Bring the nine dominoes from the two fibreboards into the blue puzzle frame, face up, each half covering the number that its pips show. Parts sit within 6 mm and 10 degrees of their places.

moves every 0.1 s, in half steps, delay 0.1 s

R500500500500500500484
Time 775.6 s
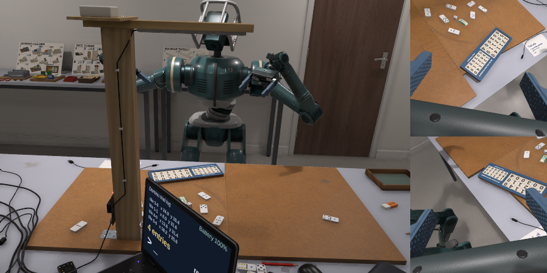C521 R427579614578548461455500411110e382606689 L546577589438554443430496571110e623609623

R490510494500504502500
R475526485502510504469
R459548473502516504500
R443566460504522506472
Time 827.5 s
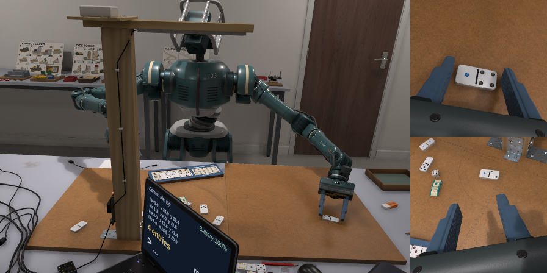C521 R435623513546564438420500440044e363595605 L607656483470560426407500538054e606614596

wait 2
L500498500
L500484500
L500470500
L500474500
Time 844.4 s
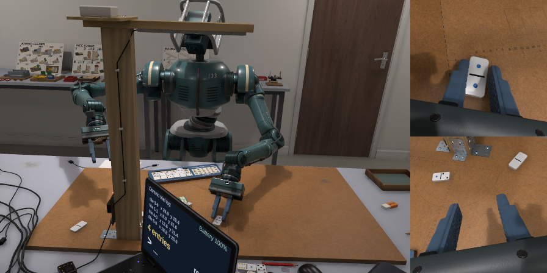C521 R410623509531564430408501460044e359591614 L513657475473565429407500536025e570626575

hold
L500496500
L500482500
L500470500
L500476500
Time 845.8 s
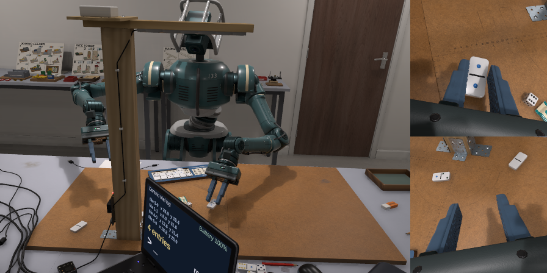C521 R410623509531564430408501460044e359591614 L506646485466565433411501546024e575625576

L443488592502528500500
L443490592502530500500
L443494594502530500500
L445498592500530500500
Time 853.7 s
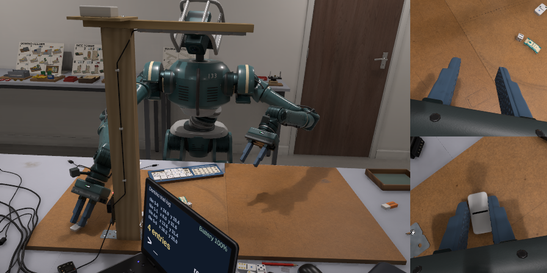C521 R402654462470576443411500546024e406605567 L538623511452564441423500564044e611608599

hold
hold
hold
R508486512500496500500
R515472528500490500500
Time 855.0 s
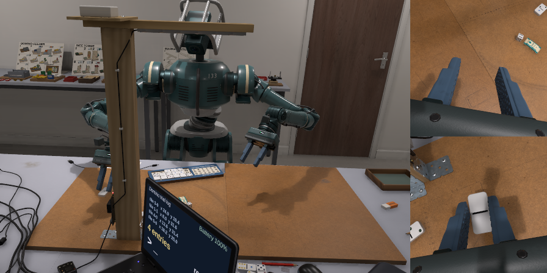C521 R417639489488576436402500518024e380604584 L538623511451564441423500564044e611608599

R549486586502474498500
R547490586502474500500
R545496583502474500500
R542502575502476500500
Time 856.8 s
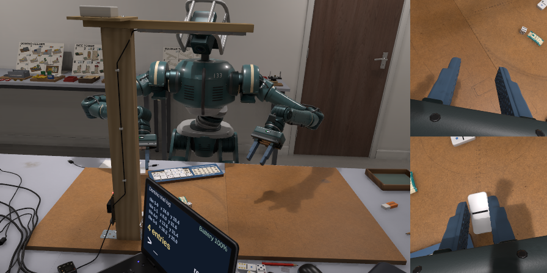C521 R442638524509576436401500486024e375603602 L546623515452564441423500563044e617608603

B479533500
B478534500
L500500500 B478534500
B480533501
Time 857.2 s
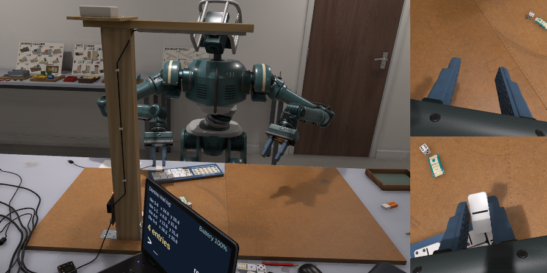C521 R457638533509576436401500486024e389603610 L561623524452564441423500563044e632608611

B482530501
B484525500
B487520500
B491514500
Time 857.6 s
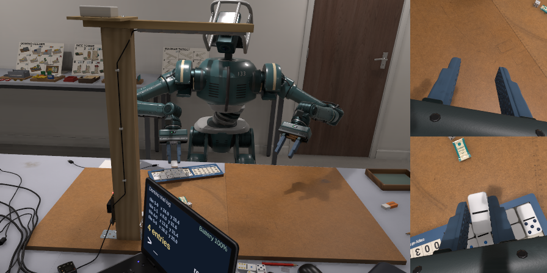C521 R470638541509576436401500486024e403603618 L574623532452564441423500563044e645608620

B496508500
hold
hold
hold
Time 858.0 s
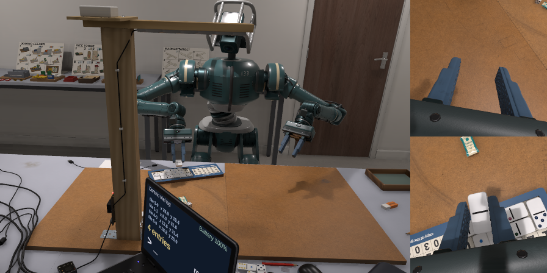C521 R473638542509576436401500486024e407603620 L577623533452564441423500563044e649608622

hold
hold
R506494512500496500500
R515492528500492500500
R524510545500488500500
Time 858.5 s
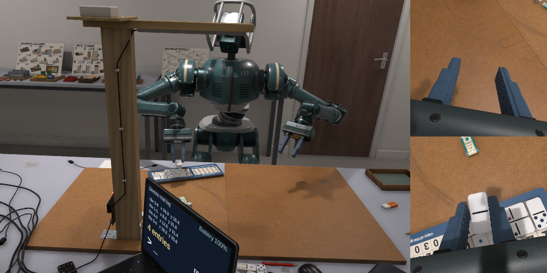C521 R474638543510576436401500484024e407603620 L577623533452564441423500563044e649608622

R530534555500484500500
R530548553500484500500
R523552543500486500500
R515546528
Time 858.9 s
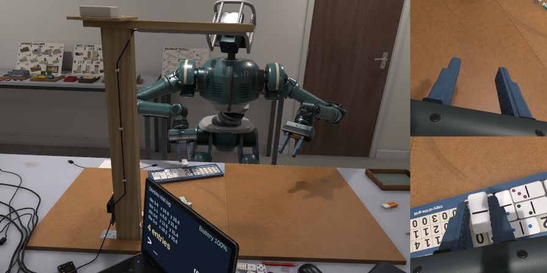C521 R479643553516576437403500474024e405605625 L577623533452564441423500563044e649608622

R506530514502496498500
R502516506
R500506500500500500500
R500500500
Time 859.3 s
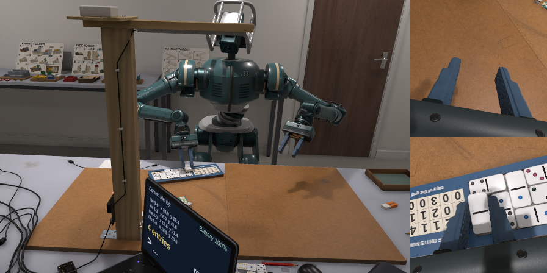C521 R481651557519577439405501470024e405607627 L577623533452564441423500563044e649608622

hold
hold
R498504500
R496506500
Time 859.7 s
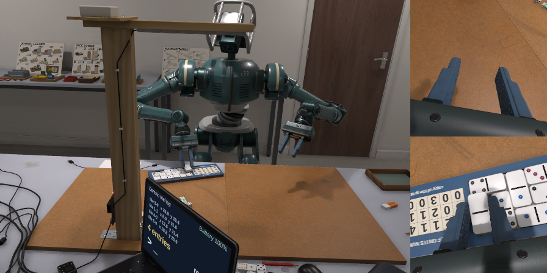C521 R481651557519576438404500471024e405607627 L577623533452564441423500563044e649608622

R496506502
R498504500
R500508500
R502510500
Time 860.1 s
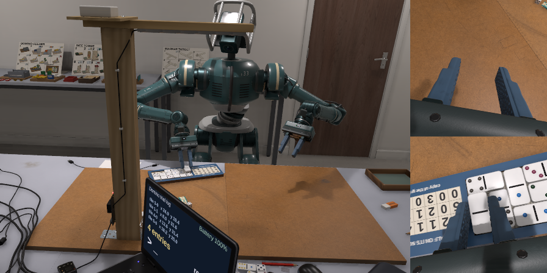C521 R481652557519576438404500471024e405607628 L577623533452564441423500563044e649608622

R502508500
R500506500
hold
hold
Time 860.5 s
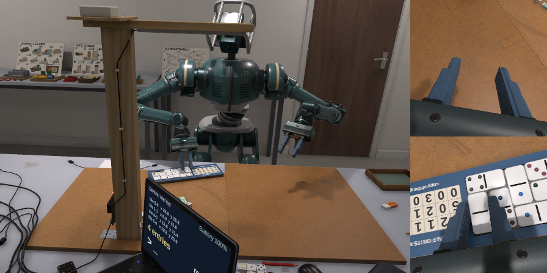C521 R481654557519576438404500471024e405608628 L577623533452564441423500563044e649608622

hold
R500500500500500500515
R500500500500500500506
hold
hold
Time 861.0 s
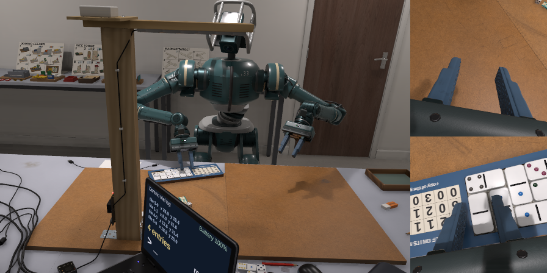C521 R481654557519576438404500471034e405608628 L577623533452564441423500563044e649608622

hold
hold
R500490500
R498480496
R491470480502500502500
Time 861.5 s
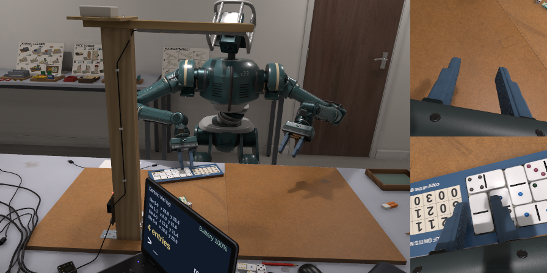C521 R481652557519576438404500471030e405608628 L577623533452564441423500563044e649608622

R485462460504500502516
R478466437e505476472
R471472417502502500527
R465480407500502500500
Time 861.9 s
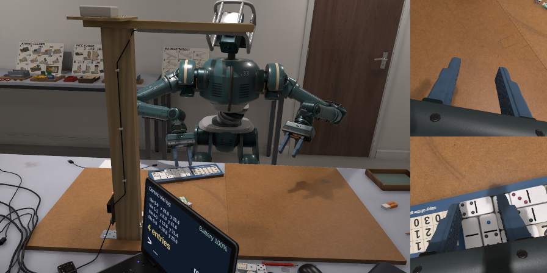C521 R477645547518578440404500471049e405604624 L577623533452564441423500563044e649608622

R465484405498502500518
R463490403494502500500
R465494405492502498500
R465498405490502496500
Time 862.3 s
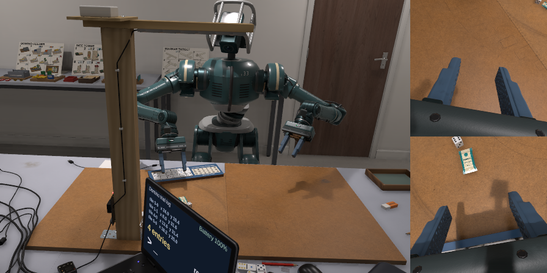C521 R469642527518577438404500472071e409603617 L577623533452564441423500563044e649608622

R463500403488502496500
R463504405486502496500
R463508405484502497500
R465512405482502497500
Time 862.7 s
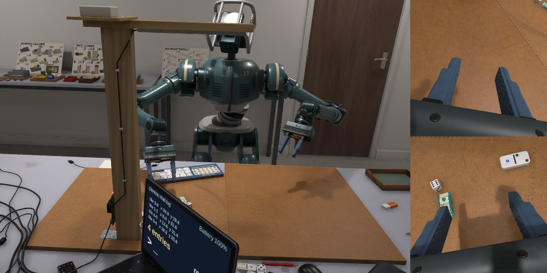C521 R461642506519570432404500473071e414605611 L577623533452564441423500563044e649608622

R465518405480502497500
R467526411480502495500
R469532423480502495500
R478532449484502497500
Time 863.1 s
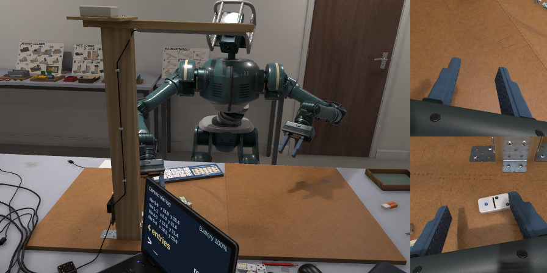C521 R453647487521560423403500474071e423608603 L577623533452564441423500563044e649608622

R489528474490500498500
R496516492
hold
R500502500
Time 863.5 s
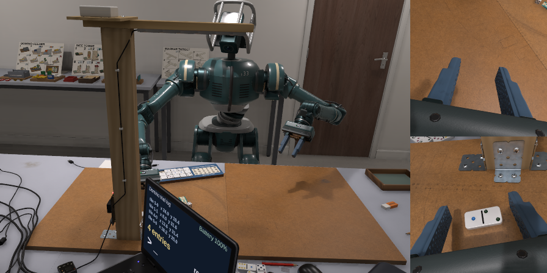C521 R451651482521555419403500474071e429610600 L577623533452564441423500563044e649608622

hold
R500504500500500500493
R500514500
R500524498500502500488
R502522498
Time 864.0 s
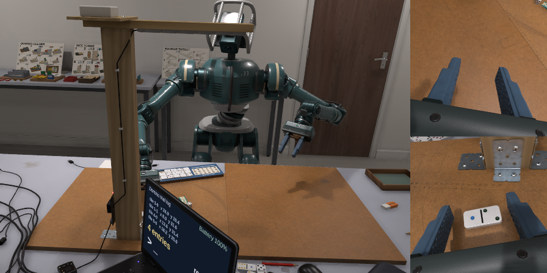C521 R451652482521555419403500474064e429611600 L577623533452564441423500563044e649608622

R502512500
R500506500
hold
hold
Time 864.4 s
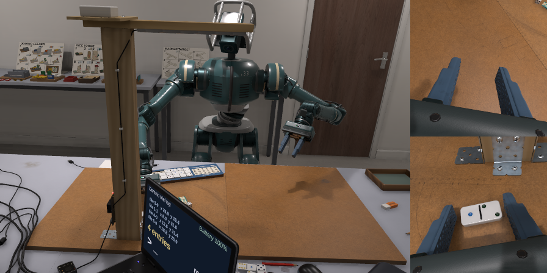C521 R451656481521555419403500475059e431612599 L577623533452564441423500563044e649608622

R500500500500500500488
hold
hold
hold
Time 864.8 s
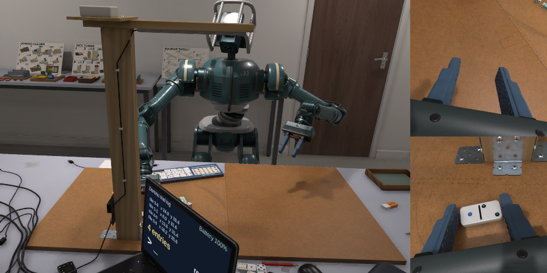C521 R451656481521555419403500475050e431612599 L577623533452564441423500563044e649608622

R500496500
R500482500500500500496
R498468500
R498476500
hold
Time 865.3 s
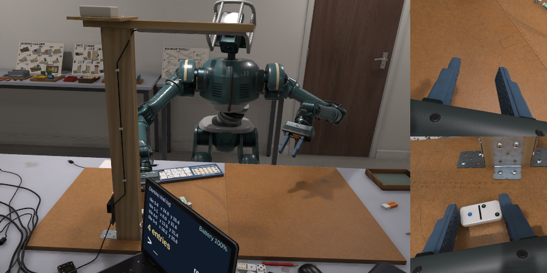C521 R451652481521555419403500475050e429611600 L577623533452564441423500563044e649608622

R502500500
hold
hold
R494482508500494500500
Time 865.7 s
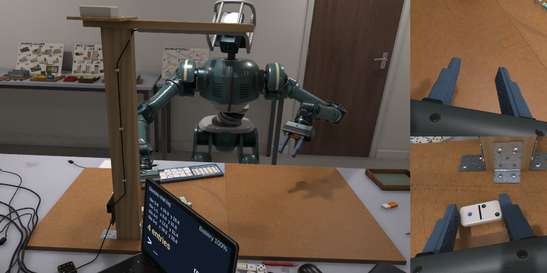C521 R451651481521555419403500475050e429610600 L577623533452564441423500563044e649608622

R489464520500490500500
R475456539500480500500
R466464557500468500500
R460476567500464500500
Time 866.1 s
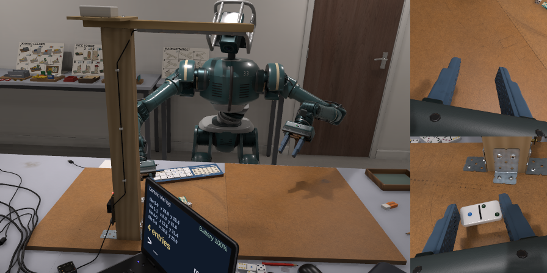C521 R448644487529555422406500465050e423608603 L577623533452564441423500563044e649608622

R460488571500462500500
R460498571500462500500
R460506567500462500500
R460516567500462500500
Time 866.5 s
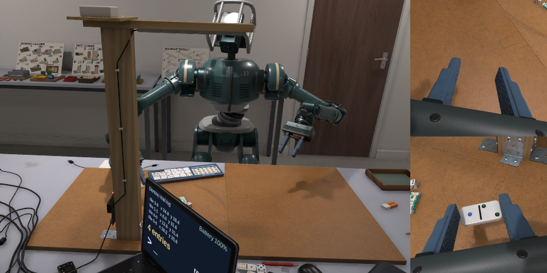C521 R439642502549555432419499441050e413608614 L577623533452564441423500563044e649608622

R460524569500462498500
R462536565500466498500
R468546557500470500500
R479546537502480500500
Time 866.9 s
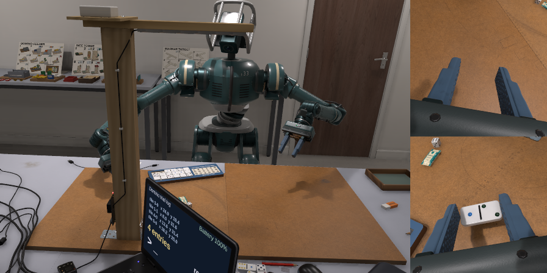C521 R431648517565554447437499422050e411609619 L577623533452564441423500563044e649608622

R491536518502490500500
R498526506
R498520502
R500514498
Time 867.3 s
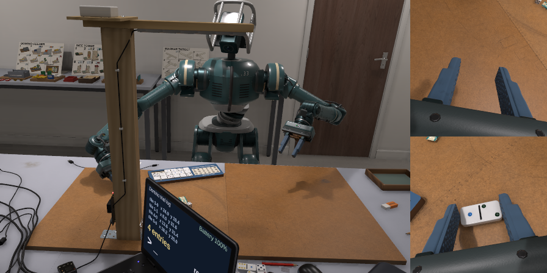C521 R429655520569554452443500418050e412612618 L577623533452564441423500563044e649608622

R500510498500500500514
R500508500500500500508
R500502500500500500500
hold
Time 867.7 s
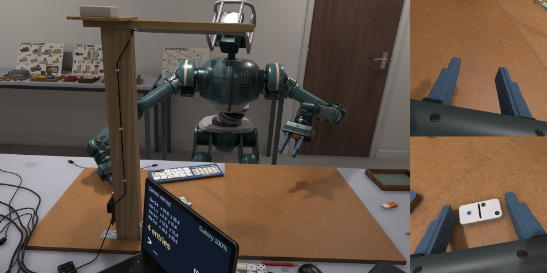C521 R429657520569554452443500418059e413613617 L577623533452564441423500563044e649608622

hold
hold
R500492500
R500484500500502500500
R500486500502512502500
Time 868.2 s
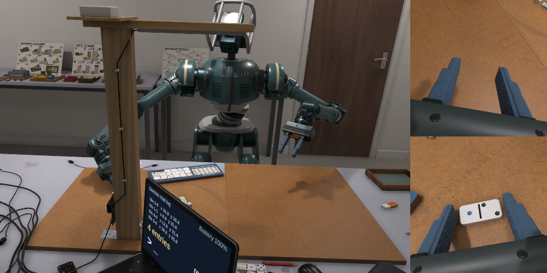C521 R429656520569554452443500418058e413612617 L577623533452564441423500563044e649608622

R500492500504522504488
R500494500504530506500
R500494498504536506500
R498496498504538504500
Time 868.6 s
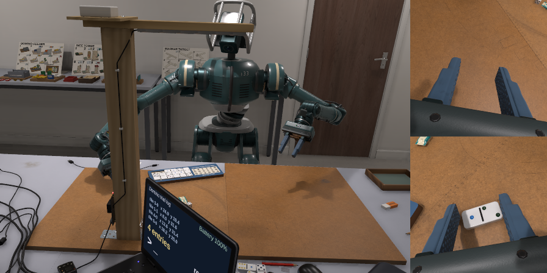C521 R429654520560557444432500427046e408611624 L577623533452564441423500563044e649608622

R498498500504538504500
R500498500506538504500
R500496498506538504500
R498496498506538502500
